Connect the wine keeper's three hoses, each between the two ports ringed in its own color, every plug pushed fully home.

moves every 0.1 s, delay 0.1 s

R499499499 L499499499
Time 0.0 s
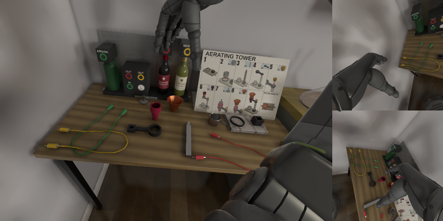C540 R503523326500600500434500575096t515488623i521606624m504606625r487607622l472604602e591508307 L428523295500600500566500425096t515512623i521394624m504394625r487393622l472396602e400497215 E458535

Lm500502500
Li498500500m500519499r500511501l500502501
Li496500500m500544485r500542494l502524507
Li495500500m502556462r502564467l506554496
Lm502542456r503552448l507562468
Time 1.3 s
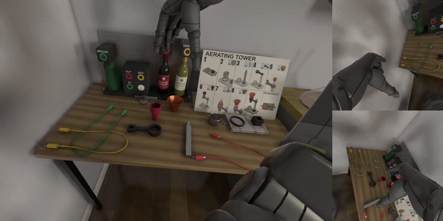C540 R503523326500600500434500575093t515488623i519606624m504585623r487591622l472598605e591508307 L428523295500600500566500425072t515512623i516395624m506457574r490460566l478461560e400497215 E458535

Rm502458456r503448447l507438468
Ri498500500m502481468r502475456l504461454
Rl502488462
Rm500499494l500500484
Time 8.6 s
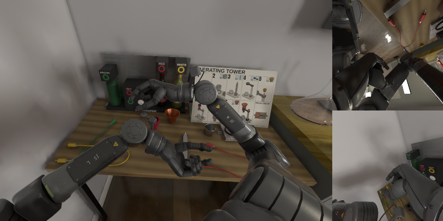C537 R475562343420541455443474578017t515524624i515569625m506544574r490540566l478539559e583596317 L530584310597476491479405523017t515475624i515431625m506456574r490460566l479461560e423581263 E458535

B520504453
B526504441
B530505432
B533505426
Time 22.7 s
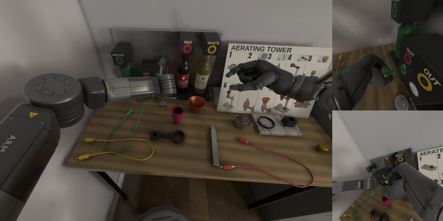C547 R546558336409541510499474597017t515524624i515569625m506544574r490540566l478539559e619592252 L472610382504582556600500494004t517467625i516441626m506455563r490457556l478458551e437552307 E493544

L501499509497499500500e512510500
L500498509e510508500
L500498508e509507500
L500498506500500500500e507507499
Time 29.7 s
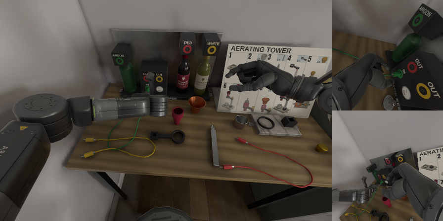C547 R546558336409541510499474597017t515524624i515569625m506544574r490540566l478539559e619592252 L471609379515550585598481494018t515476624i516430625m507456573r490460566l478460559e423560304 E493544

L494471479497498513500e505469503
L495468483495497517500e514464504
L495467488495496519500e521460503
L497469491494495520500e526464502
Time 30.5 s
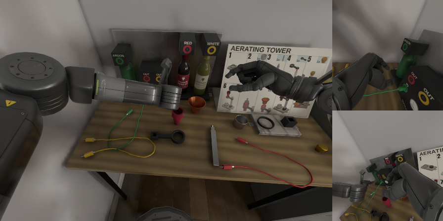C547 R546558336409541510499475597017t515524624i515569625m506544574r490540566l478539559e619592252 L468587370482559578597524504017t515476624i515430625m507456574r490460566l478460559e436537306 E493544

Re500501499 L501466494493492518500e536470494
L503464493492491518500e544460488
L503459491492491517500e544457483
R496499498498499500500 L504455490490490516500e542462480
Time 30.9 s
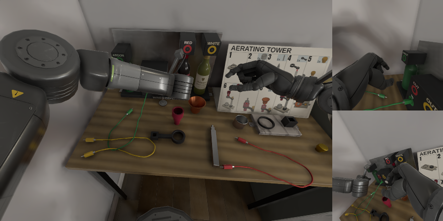C547 R546558336409541510499474597017t515524624i515569625m506544574r490540566l478539559e619592252 L468574368460560569588547510017t515476624i515430625m507456574r490460566l478460559e450524302 E493544

R491500499496499501500 L502452490488491515500e537465478
R483501499493498502500 L500447490486493513500e528466478
R479502499490497503500 L498450491486495510500e517470480
R483501498492498502500 L497467494e509482488
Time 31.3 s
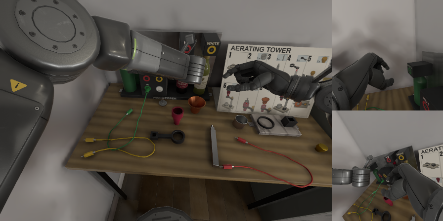C547 R542559336408539505497481598017t515524624i515569625m506544574r490540566l478539559e620589254 L468556364442560554576565510017t515476624i515430625m507456574r490460566l478460559e460511293 E493544

R492500499496499501500 L498488497496499502500
hold
hold
hold
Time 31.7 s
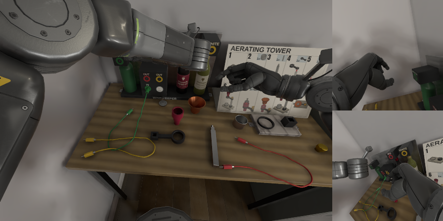C547 R539559335408538502496486599017t515524624i515569625m506544574r490540566l478539559e620588256 L467550363439561550573568507017t515476624i515430625m507456574r490460566l478460559e461509292 E493544

R495499499498500501500 L494500501500500499500
R490500498496499501500 L487500503500500497500
R481501498492498502500 L475501506501499495500e475501507
R473502499489497503500 L464500509501499493500e461503510
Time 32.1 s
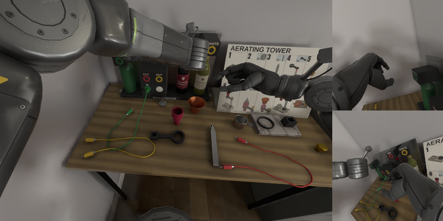C547 R537560335407537500495490599017t515524624i515569625m506544574r490540566l478539559e620587258 L465551364440563550575566507017t515476624i515430625m507456574r490460566l478460559e457509293 E493544

R462504499485496504500 L453497513502500489500e445504511
R454506499482495504500 L449490514504502486500e438499504
R447508497480495503500 L457479513507505484500
R444510496480495503500 L471470510509509485500
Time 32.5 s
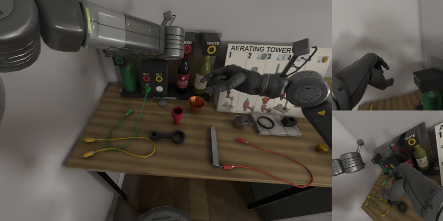C547 R522561334406531487490510599017t515524624i515569625m506544574r490540566l478539559e616587270 L448549369450569552584554509017t515476624i515430625m507456574r490460566l478460559e435508295 E493544

R442512495482496502500 L487459506511512487500
R441513496484496501500 L499453502512513490500
R440514496487497499500 L509449499513514492500
R439515496489497498500 L515447497513515493500
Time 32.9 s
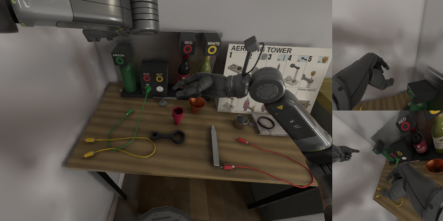C547 R501566333406524475483532593017t515524624i515569625m506544574r490540566l478539559e601592286 L445534372471567568592539501017t515476624i515430625m507456574r490460566l478460559e424500287 E493544

R440517496492498496500e451512531 L518446494513515495500
R441519495494498495500e450511527 L520447491512514497500
R442521495497499493500e451508523 L519453490510512498500
R443522495499499492500e452504521 L517461490509510499500
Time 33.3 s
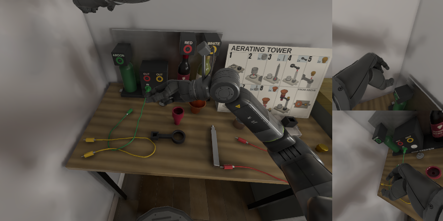C547 R478573332408525469482543588017t515524624i515569625m506544574r490540566l478539559e583596297 L454513371489556582594534489017t515476624i515430625m507456574r490460566l478460559e421493280 E493544

R444524495502500491500e452502518 L512472492507507499500
R445527495504500489500e452502515 L509482494504505500500
R447530495508500488500 L504491496
R449531495510500486500 L502496497501501500500
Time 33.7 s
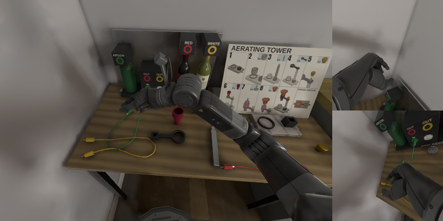C547 R457584330412537469487543589017t515524624i515569625m506544574r490540566l478539559e564596303 L458503368497550587593534484017t515476624i515430625m507456574r490460566l478460559e420490277 E493544

R452532495512501486500e459486514
R454531495514501485500e460482514 L500499499
R458531495515501485500e462477514
R462530495515501485500e461478510
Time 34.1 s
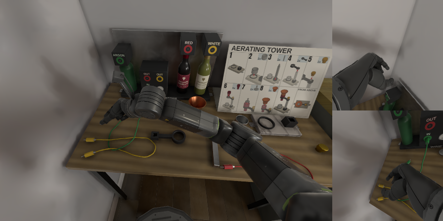C547 R439597329422558477494529595017t515524624i515569625m506544574r490540566l478539559e549591308 L459503368497549587593534484017t515476624i515430625m507456574r490460566l478460559e420490277 E493544

R467529495516501485500e462475509
R472527495515501486500e463478505
R479525496514500487500e468480503
R485522497512500489500e474483501
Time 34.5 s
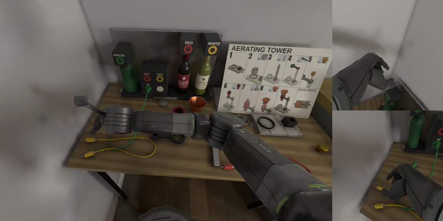C547 R427609328434575491499511599017t515524624i515569625m506544574r490540566l478539559e535582311 L459503368497549587593534484017t515476624i515430625m507456574r490460566l478460559e420490277 E493544

R492516498509500492500e482489500
R497510498506501495500
R500504499
hold
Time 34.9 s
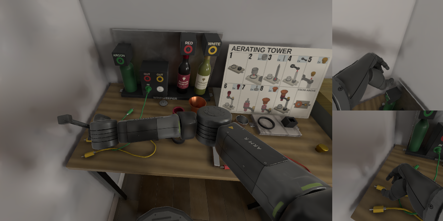C547 R424616328442582500500500600017t515524624i515569625m506544574r490540566l478539559e530580310 L459503368497549587593534484017t515476624i515430625m507456574r490460566l478460559e421490277 E493544

hold
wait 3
R502499498 L503498498
R503499498
hold
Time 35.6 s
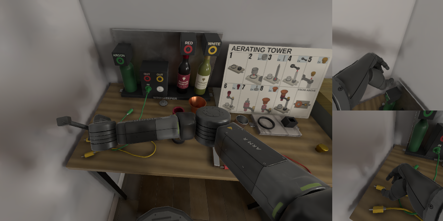C547 R424616328442582500500500600017t515524624i515569625m506544574r490540566l478539559e531580310 L459503368497549587593534484017t515476624i515430625m507456574r490460566l478460559e421490277 E493544

hold
hold
R497503500
R493508500
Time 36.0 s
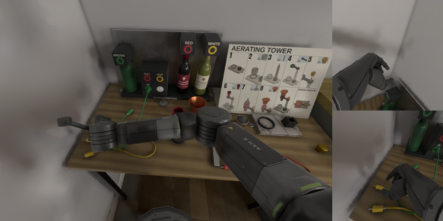C547 R424616328442582500500500600017t515524624i515569625m506544574r490540566l478539559e530580310 L459503368497549587593534484017t515476624i515430625m507456574r490460566l478460559e421490277 E493544

R489517499
R488523499t500503500i500498500 L501499499
R492522499t500505500i500496500
R496516499i500496500
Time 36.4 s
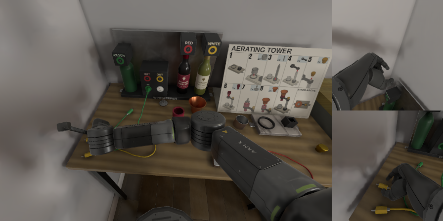C547 R420624328443582500500500600015t515526624i515567625m506544574r490540566l478539559e526583308 L459503368497549587593534484017t515476624i515430625m507456574r490460566l478460559e421490277 E493544

R500508499t500504500i500496500
Rt500504500i500496500
Ri500496500
R501500500t500504500i500495500
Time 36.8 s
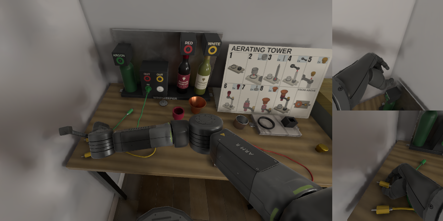C547 R419627328442582500500500600008t515531624i515563625m506544574r490540566l478539559e526584307 L459503368497549587593534484017t515476624i515430625m507456574r490460566l478460559e421490277 E493544

Rt500504500i501495500
Rt500504500i501495500
Rt500504499i501496499
Rt500511496i501490496m500500497r500501498l501500498
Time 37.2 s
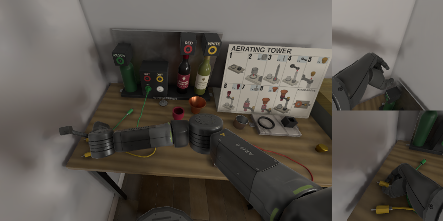C547 R419627328442582500500500600005t516532625i516560626m506544574r490540566l478539559e526584307 L459503368497549587593534484017t515476624i515430625m507456574r490460566l478460559e421490277 E493544

Rt501517493i503484493r500500497
Rt501518494m500500497l501500497
Rt501518494i503484494m500500497r500500497
R501497499t500513496i501489496m500500497r500500497l501500498
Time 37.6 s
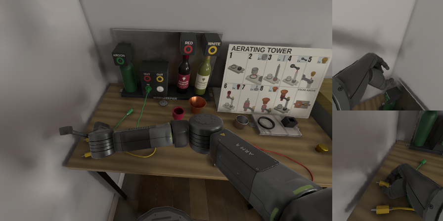C547 R419627328442582500500500600004t516533624i517558625m506544571r490540563l479539557e526584307 L459503368497549587593534484017t515476624i515430625m507456574r490460566l478460559e421490277 E493544

R501493499m500500497l501500498
R501485499t500508498i499494498m500500497r500500497l500500498
R502475499500501500500m500500497l500500498
R505465498499503501500m500500497r500501497l500500498
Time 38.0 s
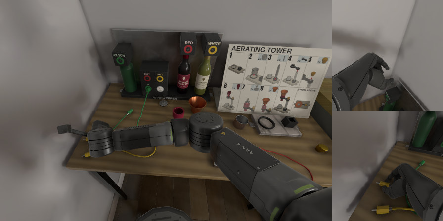C547 R419622328443582500500500600004t515532624i516559625m506544567r490540560l479540554e526582308 L459503368497549587593534484017t515476624i515430625m507456574r490460566l478460559e421490277 E493544

R509455496498508502500t502508498i501493498m500500497l500501498e499471511
R513449494497513503500e498458514
R516447492497517503500t502510497i501491497m500501498r500501499l500501499e495453512
R519449490496519504500t502512497i502489497r500501499l500501499e496455509
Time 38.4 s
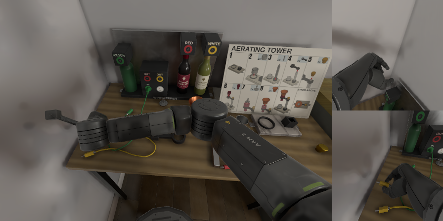C547 R423605327440580507515503599004t516533624i516559625m506544564r490541558l478541552e526569312 L459503368497549587593534484017t515476624i515430625m507456574r490460566l478460559e421490277 E493544

R523449489496520504500t502514496i502488496e497452507
R525450488496520504500t502515495i502486495r499501499l500501499e499446505
R528451488496520504500t502516495i503484494e501440502
R530453488495520505500t502517494i503483494r500501499e505437499
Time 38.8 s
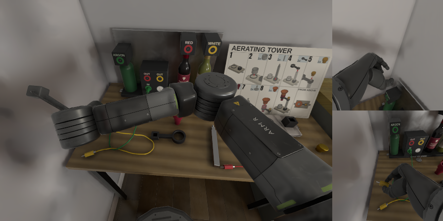C547 R432586323439577518539510591004t516533624i516559625m506545563r490542556l478542551e525549315 L459503368497549587593534484017t515476624i515430625m507456574r490460566l478460559e421490277 E493544

R534456491495521504500r500501499e510436496
R538460496495521504500e515439493 Le500501501
R543467504496521504500e523444492
R546477512496520504500e530462496
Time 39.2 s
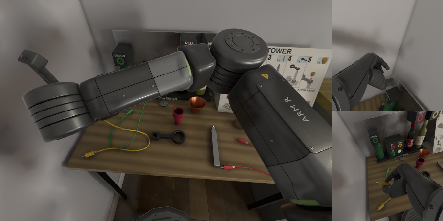C547 R446571322441575530562518577004t516533624i516559625m506545563r490543556l478542551e531526313 L459503368497549587593534484017t515476624i515430625m507456574r490460566l478460559e421491277 E493544

R545490522495520504500e533484502
R542502529495520504500t502515495i502485494
R539512535495521505500t502510497i501490496m500500499
R535518536496520505500t502507498i501493498
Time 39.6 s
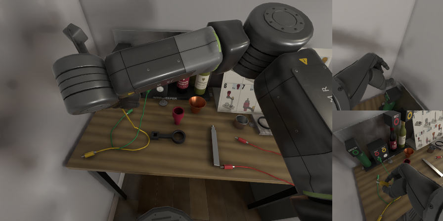C547 R462570332446573541578526557004t516533624i516559625m506545563r490543556l478542551e542524314 L459503368497549587593534484017t515476624i515430625m507456574r490460566l478460559e420491277 E493544

R531522537496520504500
R528525537496520504500m500500501
R526525537496520504500t500507498
R526526538496520504500
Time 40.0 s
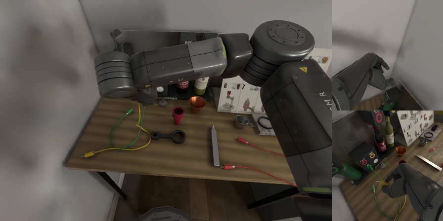C547 R474580347454573550588533533005t517533624i516560626m506545563r490543556l478542551e549531316 L459503368497549587593534484017t515476624i515430625m507456574r490460566l478460559e420490277 E493544

R525524539496520504500
R524524541496520504500
R523522543497520504500
R521520543497518504500t500508498i501491497
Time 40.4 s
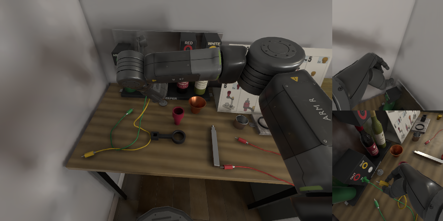C547 R483590364464574557592539507005t516533624i516560626m506545563r490543556l478542551e551538318 L459503368497549587593534484017t515476624i515430625m507456574r490460566l478460559e420490277 E493544

R517515540498513503500t501510497i502489496
R513510535499508502500t501512497i502488496
R508505525t501514496i502487495
R504501515t501516495i502485495
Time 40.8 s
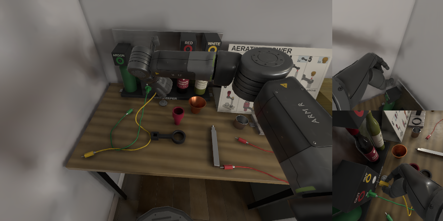C547 R489595377470574560590542494004t516533624i516559625m506545563r490543556l478542551e549542318 L459503368497549587593534484017t515476624i515430625m507456574r490460566l478460559e420490277 E493544

Rt501511496i502489496m500500499
Rt500507498i501493498
hold
R500499499m500500501
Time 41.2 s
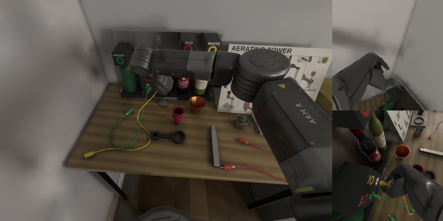C547 R489595379469574560590542494005t516533624i516559625m506545562r490543556l478542551e549543318 L459503368497549587593534484017t515476624i515430625m507456574r490460566l478460559e420490277 E493544

hold
R500499502498499500500
R501499505497497501500
R501500507496497501500
R502500507497497501500
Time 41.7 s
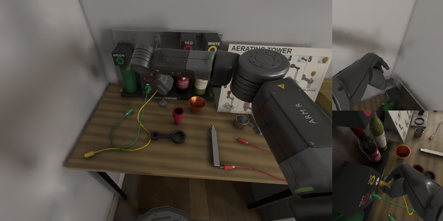C547 R489595381468575557590543495005t516533624i516559625m506545563r490543556l478542551e549543318 L459503368497549587593534484017t515476624i515430625m507456574r490460566l478460559e420490277 E493544

R501500507498498500500
R501499507
R500499506
R501498505
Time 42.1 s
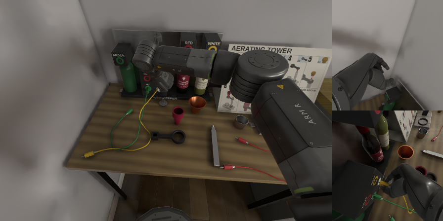C547 R490595384466577555590543496005t516533624i516559625m506545563r490543556l478542551e548543318 L459503368497549587593534484017t515476624i515430625m507456574r490460566l478460559e420490277 E493544

hold
hold
R500499500
hold
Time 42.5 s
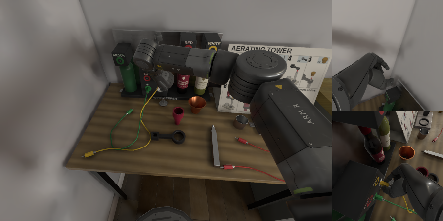C547 R490595385466577555590543496005t516533624i516559625m506545563r490543556l478542551e547543318 L459503368497549587593534484017t515476624i515430625m507456574r490460566l478460559e420490277 E493544

Rt500509497i501492497
R500499500t500511496i502489496
R500499503t501514496i503486495
R500499506t501515495i503484494
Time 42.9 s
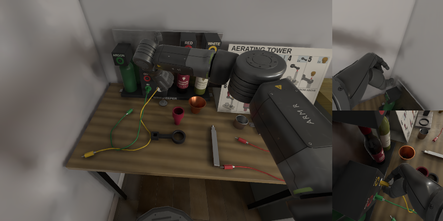C547 R490595385466577555590543496004t516533624i516560625m506545563r490543556l478542551e547544318 L459503368497549587593534484017t515476624i515430625m507456574r490460566l478460559e420490277 E493544

R500498508t502517494i503482493m500500499
R500498508t503519494i503480492
R500499506
R501499505t502513496i503486495
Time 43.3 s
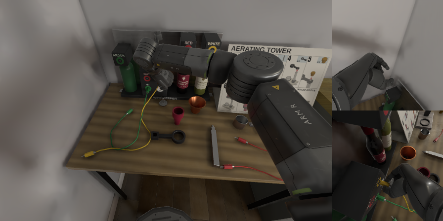C547 R490595387466577554590542496003t515534624i516560625m507545563r490543556l478542551e546544319 L459503368497549587593534484017t515476624i515430625m507456574r490460566l478460559e420491278 E493544

R501499503t501503499i501496499
R500499501502501500500t500499500i500501500
R500499498508505500500t501498500
R499500495515508499500t501498500i500501500
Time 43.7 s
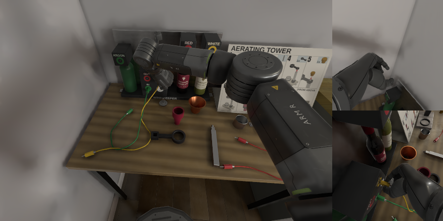C547 R490595387467576556590543495005t514533624i515562626m507545562r490543556l478542551e546544319 L459503368497549587593534484017t515476624i515430625m507456574r490460566l478460559e420491278 E493544

R499502491519509499500t501497500i500501500
R498502487521510499500i500502500
R497503484520510499500
R496503484519510499500i500502500m500500502r500499502l500499501
